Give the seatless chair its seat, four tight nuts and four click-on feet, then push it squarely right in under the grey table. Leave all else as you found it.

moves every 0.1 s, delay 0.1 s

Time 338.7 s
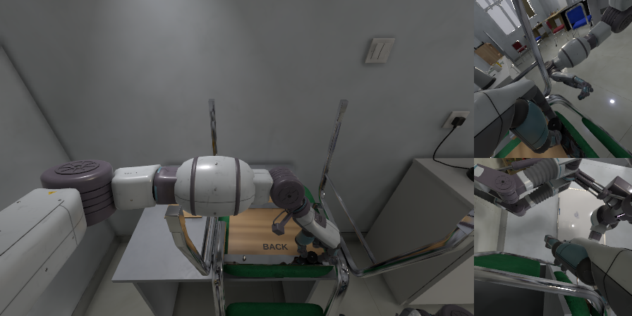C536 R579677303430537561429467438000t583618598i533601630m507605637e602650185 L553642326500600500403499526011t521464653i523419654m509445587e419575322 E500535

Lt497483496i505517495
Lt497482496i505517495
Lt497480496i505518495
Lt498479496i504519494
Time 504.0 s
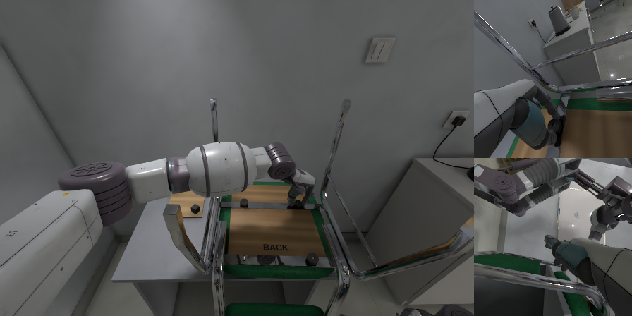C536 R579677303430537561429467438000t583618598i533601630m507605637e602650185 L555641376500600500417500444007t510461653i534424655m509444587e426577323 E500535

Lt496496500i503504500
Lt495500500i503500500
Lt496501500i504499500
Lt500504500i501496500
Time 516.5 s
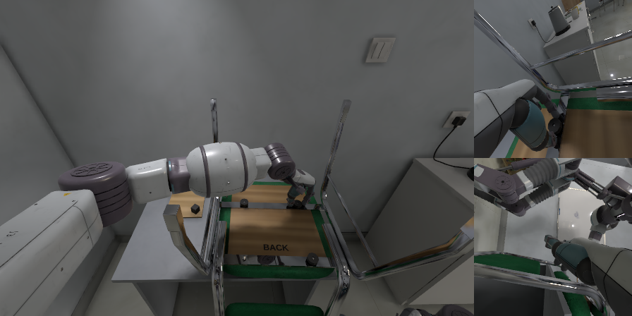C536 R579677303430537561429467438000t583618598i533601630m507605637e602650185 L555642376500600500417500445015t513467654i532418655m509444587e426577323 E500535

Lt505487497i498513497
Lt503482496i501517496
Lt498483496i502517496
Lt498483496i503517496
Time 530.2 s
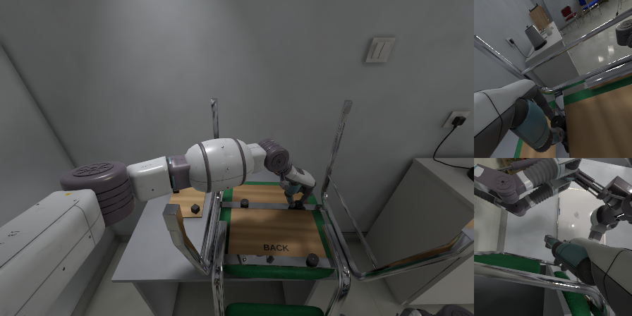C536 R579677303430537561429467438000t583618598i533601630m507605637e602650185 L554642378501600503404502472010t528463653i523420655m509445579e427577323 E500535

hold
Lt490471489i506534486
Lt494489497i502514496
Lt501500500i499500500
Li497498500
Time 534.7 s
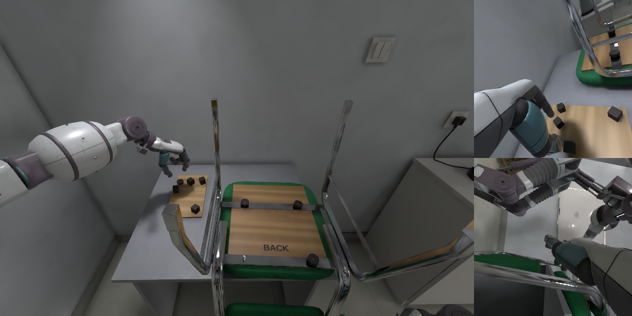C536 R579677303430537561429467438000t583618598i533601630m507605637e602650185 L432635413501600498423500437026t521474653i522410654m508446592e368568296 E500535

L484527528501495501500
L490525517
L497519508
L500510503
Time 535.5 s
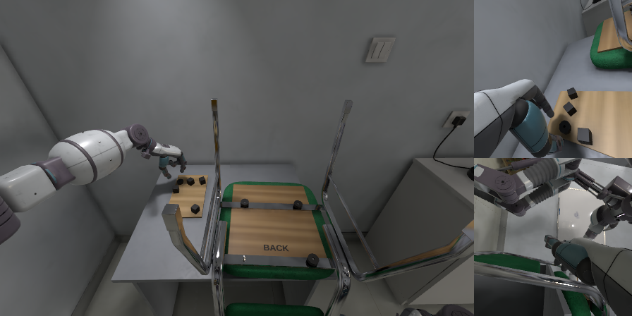C536 R579677303430537561429467438000t583618598i533601630m507605637e602650185 L426647424501600499427500432026t521474653i522410654m508446592e377575302 E500535

L504506499
L508512499
L509518498
L507519499
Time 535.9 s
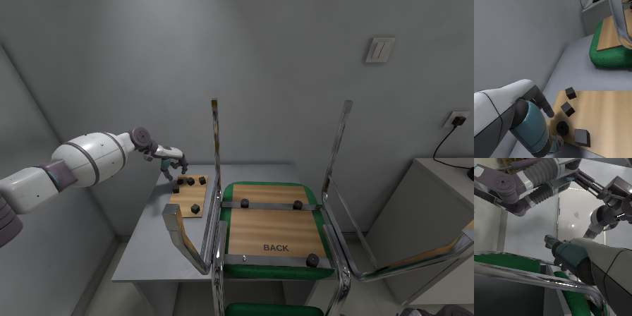C536 R579677303430537561429467438000t583618598i533601630m507605637e602650185 L428650424501600499427500432026t521474653i522410654m508446592e378576302 E500535

L504518500
L502514500
L500511500e503501501
L500507500e502500501
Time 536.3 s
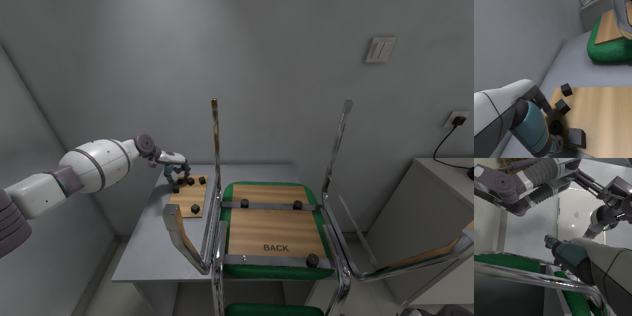C536 R579677303430537561429467438000t583618598i533601630m507605637e602650185 L430657423501600499427500432026t521474653i522410654m508446592e380580302 E500535

L500503500
hold
hold
Lt500499500
Lt500496500i500504500
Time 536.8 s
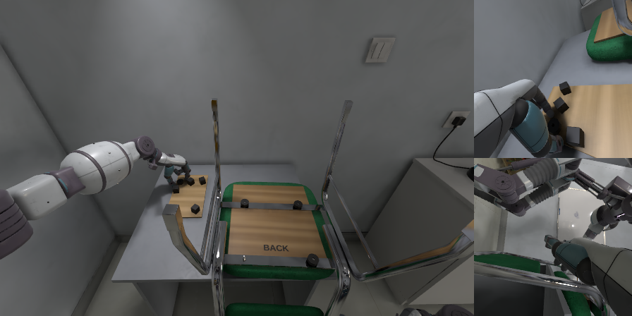C536 R579677303430537561429467438000t583618598i533601630m507605637e602650185 L430658423501600499427500432026t521474653i522410654m508446592e381580303 E500535

Lt500492500i500508500
Lt500490500i501510500
Lt500490500i501511500
Lt500501500i500501500
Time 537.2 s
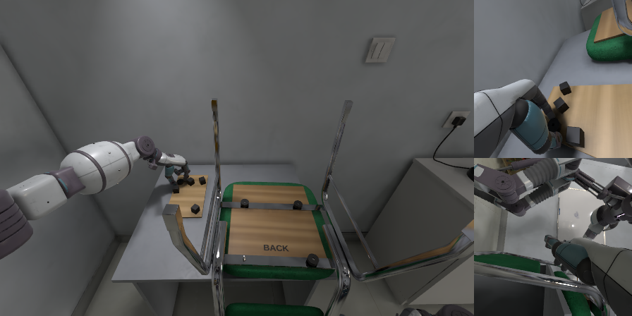C536 R579677303430537561429467438000t583618598i533601630m507605637e602650185 L430658423501600499427500432015t521466653i523417655m508446592e381580303 E500535

Lt501496498i501505498m500500499
Lt502489496i502511496m501500496
Lt502484496i502515496
Lm500500496
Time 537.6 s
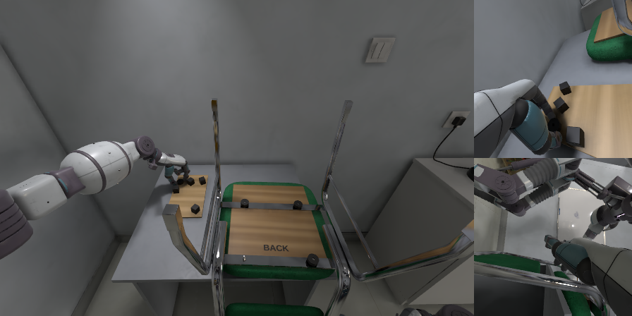C536 R579677303430537561429467438000t583618598i533601630m507605637e602650185 L430658423501600499427500432013t522466652i523419654m509446590e381580303 E500535

Lt501484496i502515496m500500496
Lm500500496
Lm500500496
L500498500m500500496
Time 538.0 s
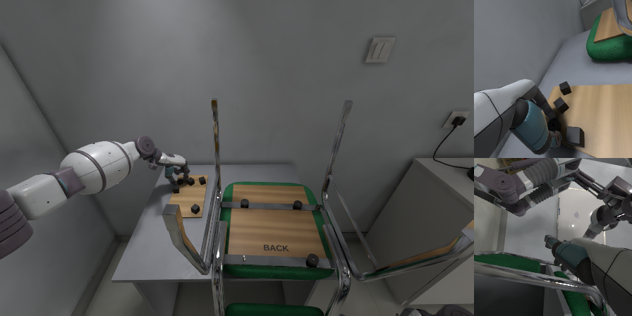C536 R579677303430537561429467438000t583618598i533601630m507605637e602650185 L430658423501600499427500432013t521465652i523419654m509446585e381580303 E500535

L500492500
L500483498t502485496m500500496
L501471492500502500500
L502463483500504500500
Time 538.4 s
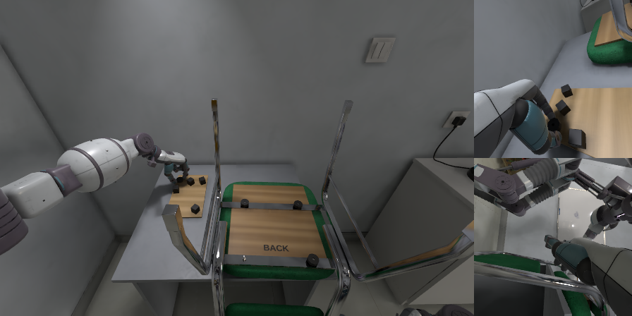C536 R579677303430537561429467438000t583618598i533601630m507605637e602650185 L430654423501600500427500432013t521465652i523419654m509446580e379578302 E500535

L503459472500507500500m500499499e471479485
L505459463499509500500
L505460457499510500500
L506460455499510499500
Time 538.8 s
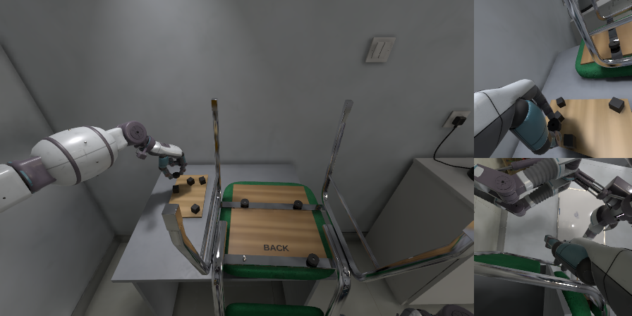C536 R579677303430537561429467438000t583618598i533601630m507605637e602650185 L432637410500600500420500440013t521465652i523419654m509445579e368570296 E500535

L506462454499510499500e473482477
L508462455499511499500
L512465456499511500500
L519471457498511500500
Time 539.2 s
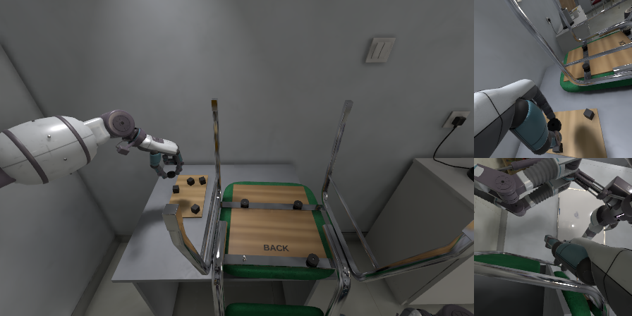C536 R579677303430537561429467438000t583618598i533601630m507605637e602650185 L435621392500600501412501452013t521465652i523419654m509445579e357564286 E500535

L529476459498511499500
L537481461498512499500e498493499
L541485461499512500500
L543485461499512500500
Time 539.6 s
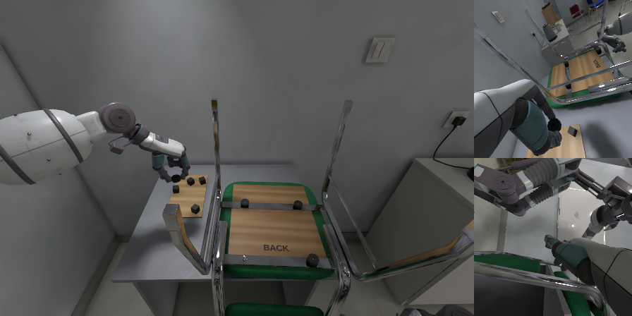C536 R579677303430537561429467438000t583618598i533601630m507605637e602650185 L447611375500600500406500467013t521465652i523419654m509445579e353561282 E500535

L544486461499511500500
L544486462499511499500e508496511
L544488462499512499500
L544490462499513500500
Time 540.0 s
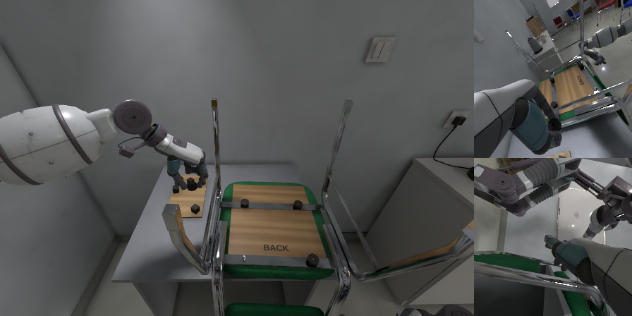C536 R579677303430537561429467438000t583618598i533601630m507605637e602649185 L465605359500600500402500482013t521465652i523419654m509445579e355559284 E500535

L544498464499515500500
L545506466499516500500e521507521
L545515468499518499500e525510523
L545520468499519499500e529513524
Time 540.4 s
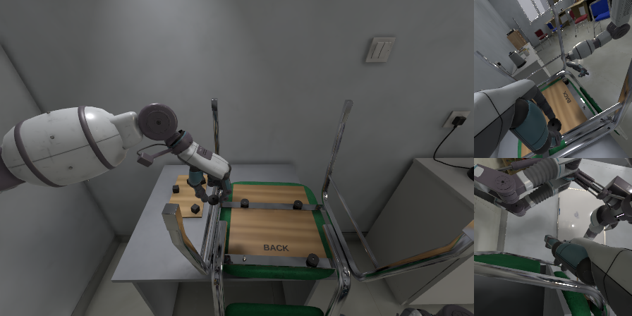C536 R579677303430537561429467438000t583618598i533601630m507605637e602650185 L481605346499600500400499501013t521465652i523419654m509445579e361560292 E500535

L540527469499518500500
L534530470500516500500
L523535473500511500500
L514538477499507499500
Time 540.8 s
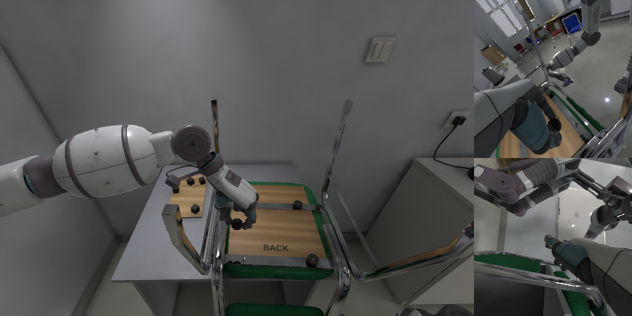C536 R579677303430537561429467438000t583618598i533601630m507605637e602650185 L500617332499600500404499529013t521465652i523419654m509445579e372567300 E500535

L506532486e503515498
L502523493500502500500
L500511498
hold
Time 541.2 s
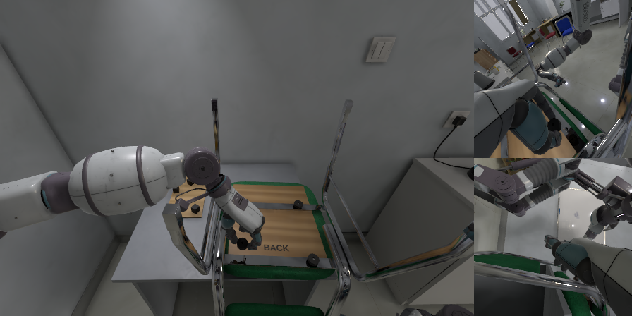C536 R579677303430537561429467438000t583618598i533601630m507605637e602650185 L502629327499600499406499533013t521465652i523419654m509445579e375573301 E500535

hold
hold
L501508498
L503515496t503485497
L503520495
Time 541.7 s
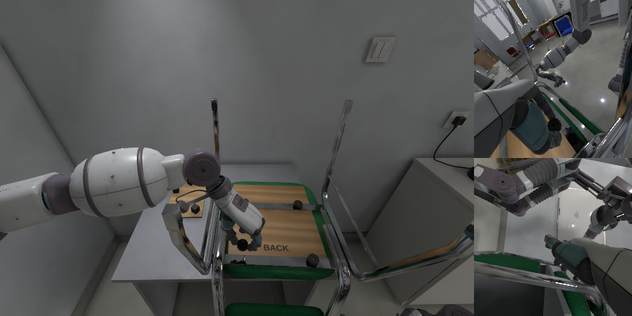C536 R579677303430537561429467438000t583618598i533601630m507605637e602650185 L503630326499600499406500533013t521465652i523419654m509445579e375574301 E500535

L502518497
L501512498
hold
hold
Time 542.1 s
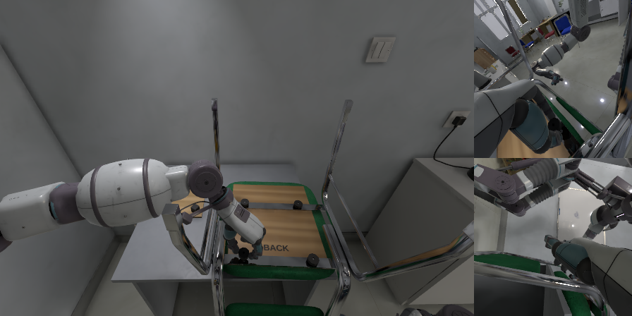C536 R579677303430537561429467438000t583618598i533601630m507605637e602650185 L503637325499600499406499533013t522465653i523419654m509445579e376578300 E500535

hold
L500501500
L500503500
L500505500
L500506500
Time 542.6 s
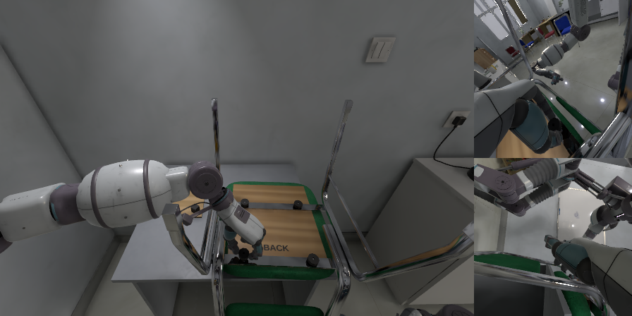C536 R579677303430537561429467438000t583618598i533601630m507605637e602650185 L503638325499600499406499533013t522465653i523419654m509445579e376578300 E500535

L500506500
L500505500
L500504500
L500505500
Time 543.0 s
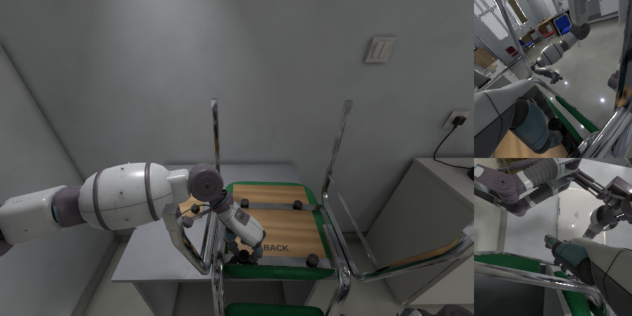C536 R579677303430537561429467438000t583618598i533601630m507605637e602650185 L504640325499600499406500533013t522465653i523419654m509445579e376579299 E500535

L500505500
hold
L500500500
hold
hold
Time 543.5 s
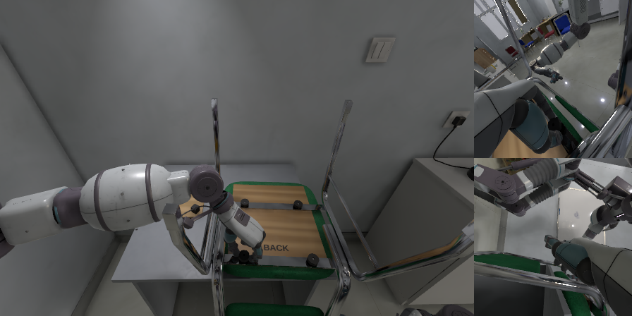C536 R579677303430537561429467438000t583618598i533601630m507605637e602650185 L504641325499600499406500533013t522465653i523419654m509445579e376580299 E500535

Lt500485496
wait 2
Lt501491498i501508498m500500501
Lt500503500i500497500m500500503
Lt500505500i500495500m500500504
hold
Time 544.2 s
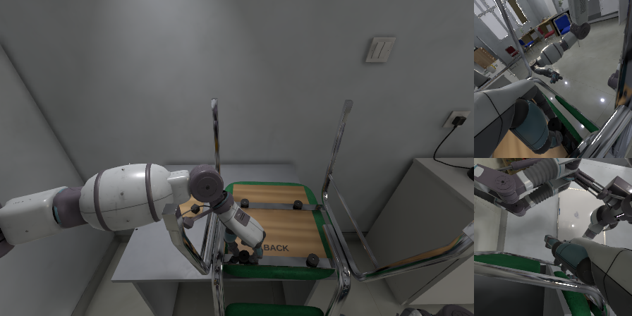C536 R579677303430537561429467438000t583618598i533601630m507605637e602650185 L504641325499600499406500533016t522467653i523417654m509445581e376580299 E500535

L500500499i500498500m500500503
hold
Lt500499500i500501500m500500502
Lt501494499i501506499
Lt501486498i501514498m500500501
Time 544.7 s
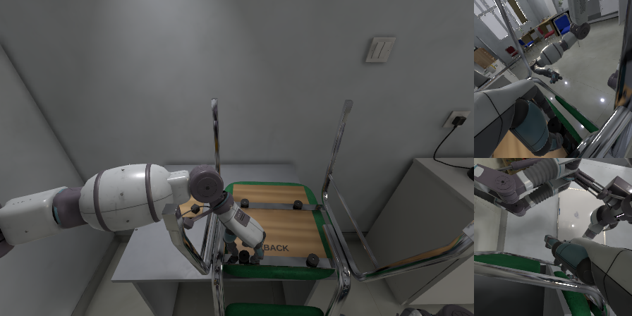C536 R579677303430537561429467438000t583618598i533601630m507605637e602650185 L504641325499600499406499533020t522470653i523414654m509445584e376580299 E500535

Lt501482496i502518496m500500501
Lt498483496i503517496
Lt497483496m500500501
Lt496483496i504516495m500500501
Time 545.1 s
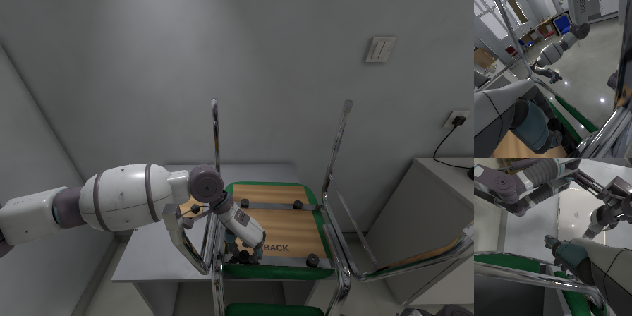C536 R579677303430537561429467438000t583618598i533601630m507605637e602650185 L504641325499600499406500533013t522466653i523419654m509445585e376580299 E500535

Lt496482496i505517495
Lt496481496i505518495m500500501
Lt498479496i505518495
Lt499479497i503518495
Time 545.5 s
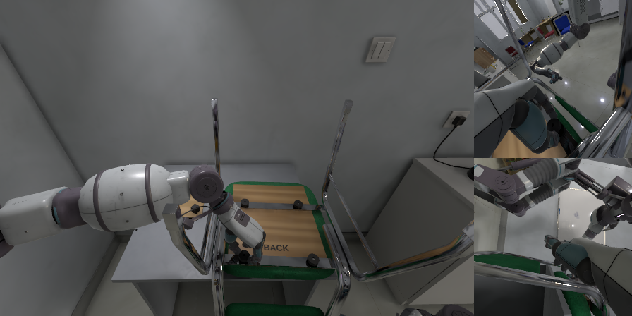C536 R579677303430537561429467438000t583618598i533601630m507605637e602650185 L504641325499600499406500533012t516464653i529420654m509445586e376580299 E500535

Lt501479497i501518495
Li499517495
Lt497498500i504502500
Lt496502500i505498500
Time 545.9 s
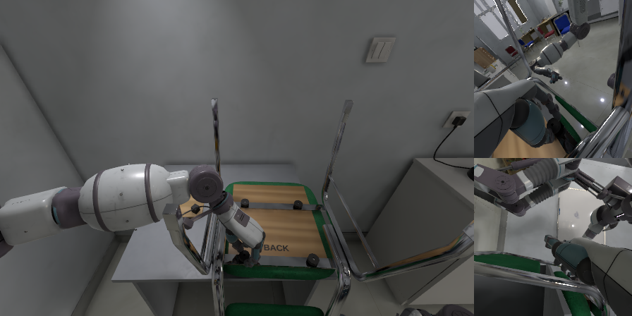C536 R579677303430537561429467438000t583618598i533601630m507605637e602650185 L503641325499600499406499533002t506458653i538426654m509445587e376580299 E500535

Lt496503500i504496500
Lt500505500i499494500
Lt509509500i492491500
Lt516510500i485491500
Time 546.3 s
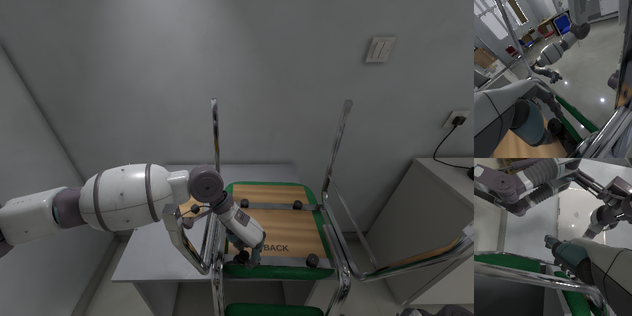C536 R579677303430537561429467438000t583618598i533601630m507605637e602650185 L504641325499600499406499533005t502460653i542424654m509445587e376580299 E500535

Lt518508500i484493500
Lt511501500i489500500
Lt506491499i496510499
Lt503483497i501517497
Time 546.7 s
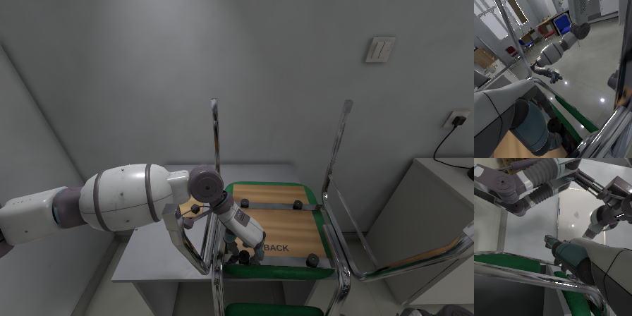C536 R579677303430537561429467438000t583618598i533601630m507605637e602650185 L504641325499600499406500533019t521469653i525415654m509445587e376580299 E500535

Lt498483496i502517496
Li503516496
Lt497484496
Lt498483496i505516495
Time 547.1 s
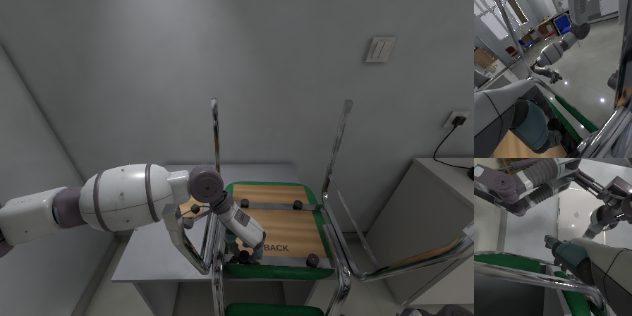C536 R579677303430537561429467438000t583618598i533601630m507605637e602650185 L504641325499600499406500533012t521464653i524420654m509445587e376580299 E500535

Lt497482496i505516495
Lt497481497i505517495
Lt499480497i504517495
Lt500480497i502518495
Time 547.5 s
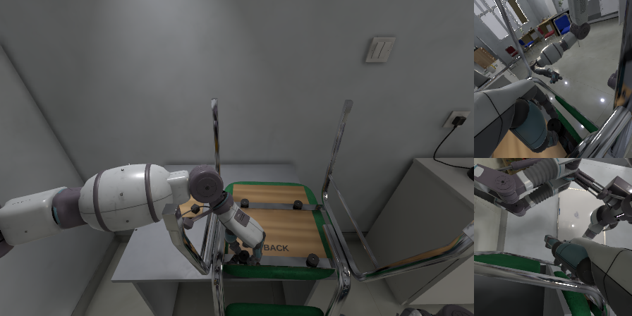C536 R579677303430537561429467438000t583618598i533601630m507605637e602650185 L504641325499600499406500533008t513462653i531422654m509445587e376580299 E500535

Lt503480497i500517495
Lt496497500i503502500
L501501500t496500500i504499500
Lt495502500i504497500
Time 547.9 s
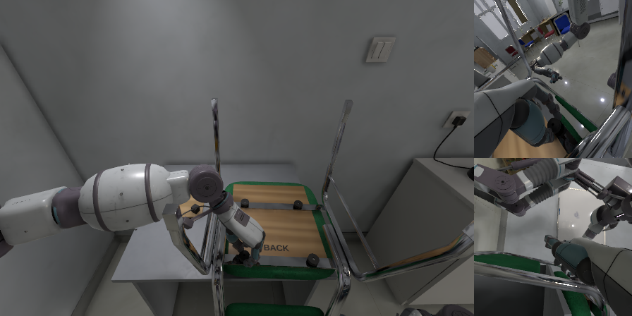C536 R579677303430537561429467438000t583618598i533601630m507605637e602650185 L503641325499600499406499533001t505457653i540427654m509445587e376580299 E500535

Lt498503500i502496500
Lt505507500i495492500
Lt514510500i487491500
Lt518509500i483492500
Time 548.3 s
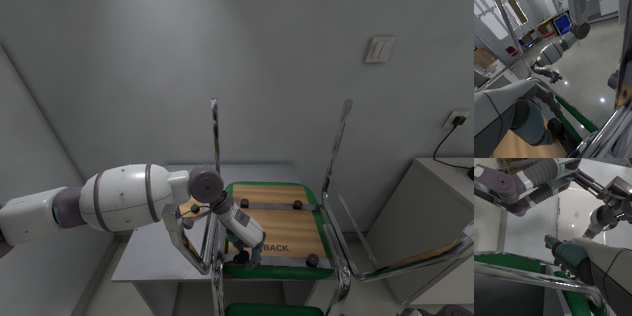C536 R579677303430537561429467438000t583618598i533601630m507605637e602650185 L504641325499600499406499533007t503461653i541422654m509445587e376580299 E500535

Lt514504500i487497500
Lt508495499i494506499
Lt504486497i499514497
Lt502482496i501517496
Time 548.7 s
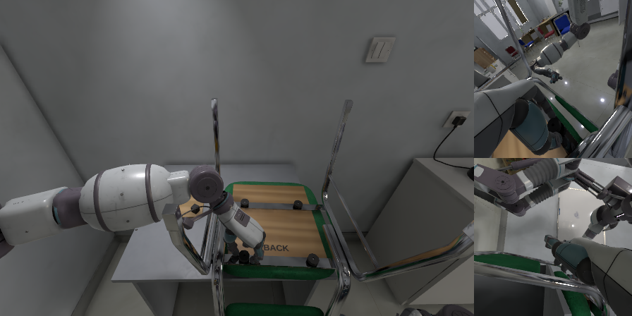C536 R579677303430537561429467438000t583618598i533601630m507605637e602650185 L504641325499600499406500533016t521467653i524416654m509445587e376580299 E500535

Lt498484496i502516496
Li504516496
Lt497484496i505516496
Lt496482496i505516496
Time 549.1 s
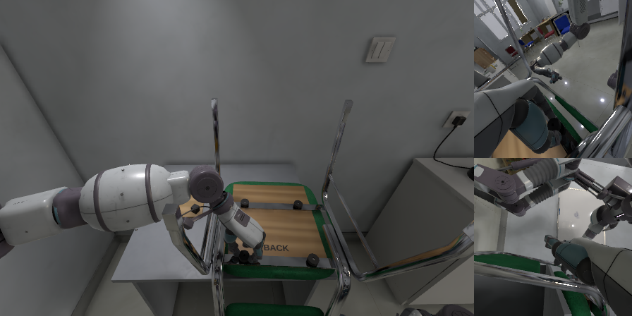C536 R579677303430537561429467438000t583618598i533601630m507605637e602650185 L504641325499600499406500533012t520464653i524420654m509445587e376580299 E500535

Lt497481496i505517495
Lt497480496i504517495
Lt499479497i503518495
Lt501479497i501518495
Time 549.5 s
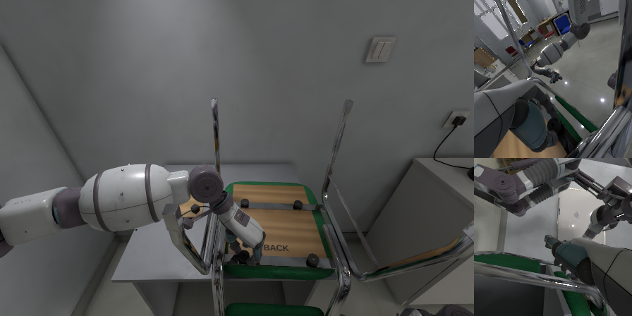C536 R579677303430537561429467438000t583618598i533601630m507605637e602650185 L504641325499600499406500533008t512462653i533422654m509445587e376580299 E500535

Li498518495
Lt496498500i503501500
Lt495501500i504498500
Lt496502500i504496500
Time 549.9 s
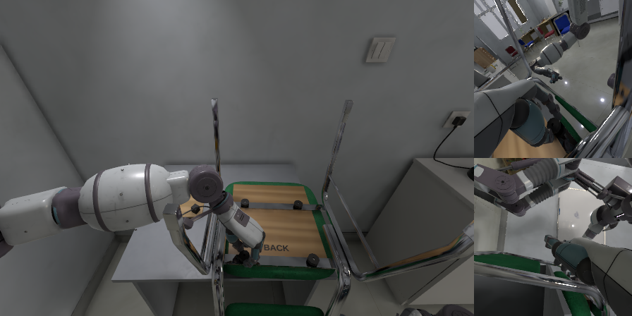C536 R579677303430537561429467438000t583618598i533601630m507605637e602650185 L503641325499600499406499533002t504458653i540427654m509445587e376580299 E500535

Lt502505500i499493500
Lt511509500i491491500
Lt517510500i484491500
Lt516507500i484494500
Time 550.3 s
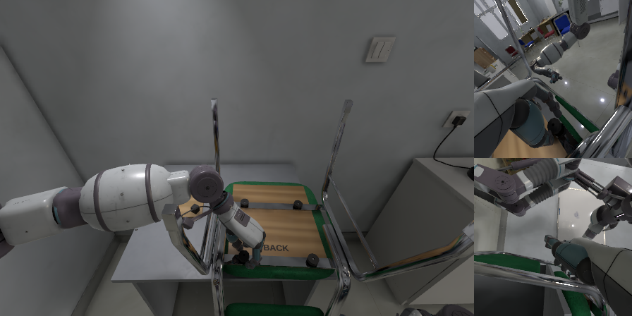C536 R579677303430537561429467438000t583618598i533601630m507605637e602650185 L504641325499600499406499533010t506463653i539420654m509445587e376580299 E500535

Lt510499499i490502499
Lt505489498i497511498
Lt503482497i501517497
Lt499483496i503517496
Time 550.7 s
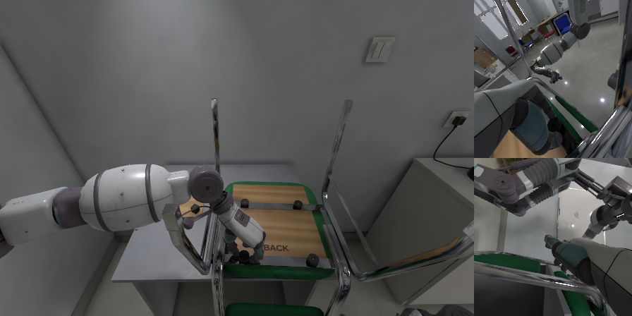C536 R579677303430537561429467438000t583618598i533601630m507605637e602650185 L504641325499600499406500533015t521466653i523418654m509445587e376580299 E500535

Lt498484496
Lt497483496i504517496
Lt497482496i504517495
Lt497481496i505518495
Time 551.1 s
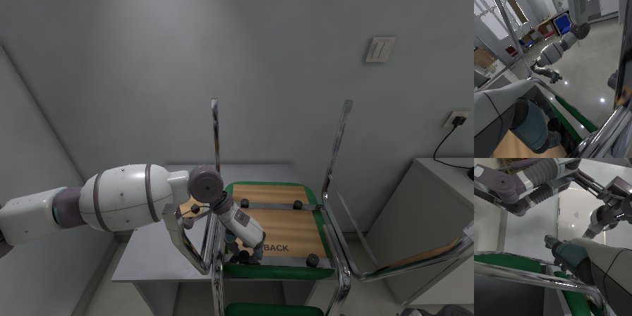C536 R579677303430537561429467438000t583618598i533601630m507605637e602650185 L504641325499600499406500533013t518465653i525419654m509445587e376580299 E500535

Lt499480496i505518495
Lt500480497i504518495
Lt502480497i502518495
Lt503480498i499517496
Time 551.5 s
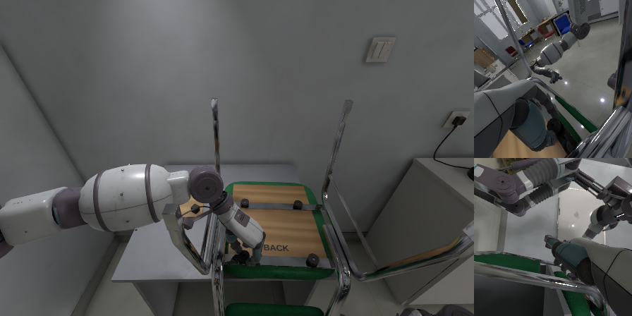C536 R579677303430537561429467438000t583618598i533601630m507605637e602650185 L504641325499600499406500533006t509460652i535424654m509445587e376580299 E500535

Lt497498500i503502500
Lt496501500i504498500
Lt496503500i505497500
Lt499505500i501495500
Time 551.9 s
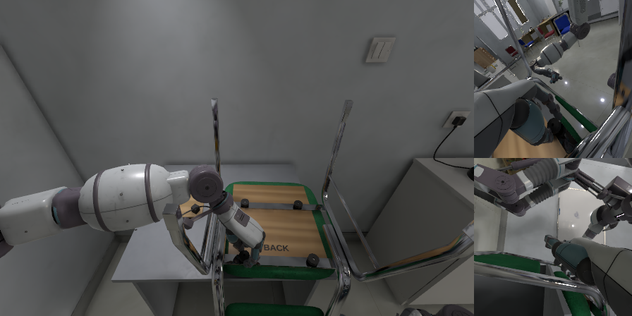C536 R579677303430537561429467438000t583618598i533601630m507605637e602650185 L504641325499600499406499533001t503457653i541427654m509445587e376580299 E500535

Lt507508500i493492500
Lt515510500i485490500
Lt518508500i483492500
Lt513503500i488499500
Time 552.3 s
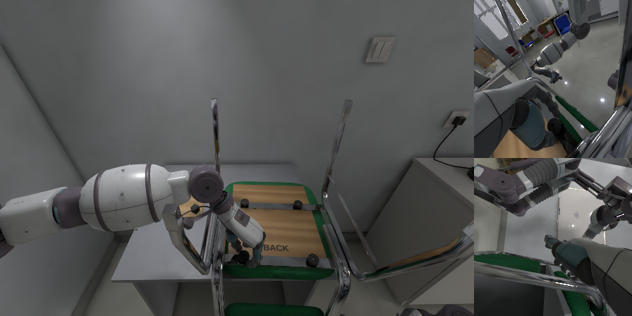C536 R579677303430537561429467438000t583618598i533601630m507605637e602650185 L504641325499600499406500533013t509465653i535418654m509445587e376580299 E500535

Lt507493499i495508499
Lt503485497i500516497
Lt502482496i502517496
Lt498485496i503516496
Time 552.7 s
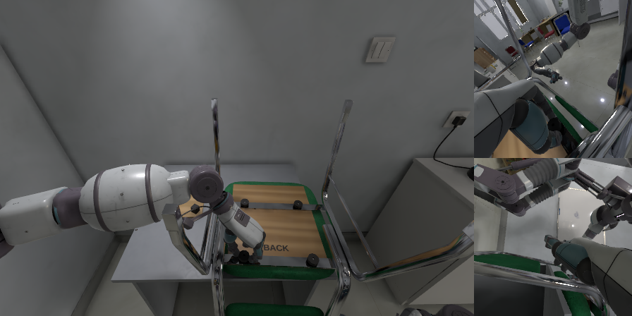C536 R579677303430537561429467438000t583618598i533601630m507605637e602650185 L504641325499600499406500533012t522465653i523419654m509445587e376580299 E500535

Lt497485496i504516496
Lt496484496i505516495
Lt497482496i505516495
Lt497481497i505517495
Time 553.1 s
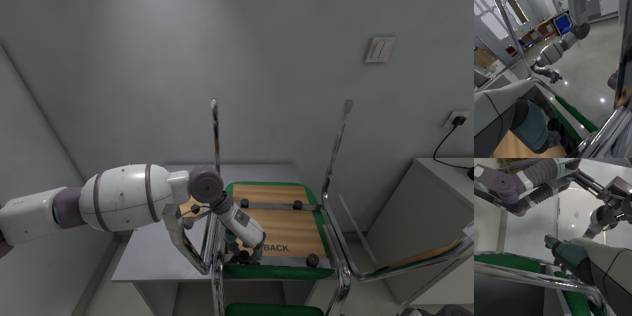C536 R579677303430537561429467438000t583618598i533601630m507605637e602650185 L504641325499600499406500533011t518464652i526420654m509445587e376580299 E500535

Lt498480497i504517495
Lt500480497i503518495
Lt502480497i500518495
hold
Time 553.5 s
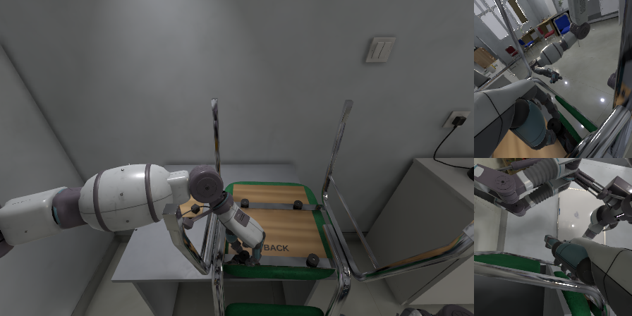C536 R579677303430537561429467438000t583618598i533601630m507605637e602650185 L503641325499600499406499533004t508459653i536424654m509445587e376580299 E500535

Lt496500500i503500500
Lt495502500i505497500
Lt497504500i504496500
Lt503507500i497493500
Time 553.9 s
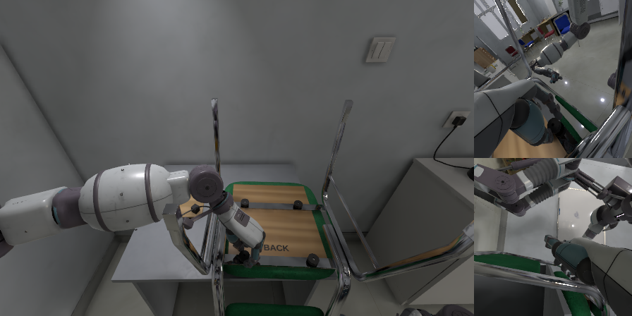C536 R579677303430537561429467438000t583618598i533601630m507605637e602650185 L504641325499600499406499533002t502458653i541426654m509445587e376580299 E500535

Lt512510500i488491500
Lt518509500i483491500
Lt516505500i486496500
Lt509497499i492504499
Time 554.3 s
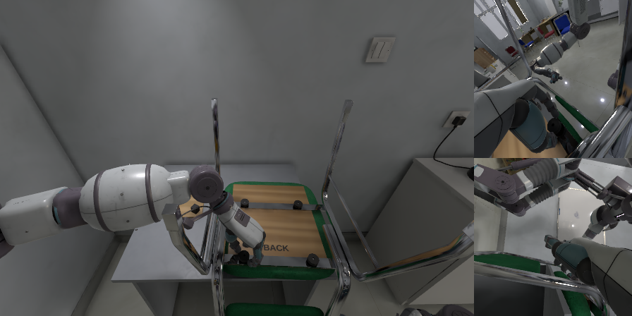C536 R579677303430537561429467438000t583618598i533601630m507605637e602650185 L504641325499600499406500533016t513467653i531416654m509445587e376580299 E500535

Lt504487498i498513498
Lt502482497i501517497
Lt498484496i502516496
Li503516496
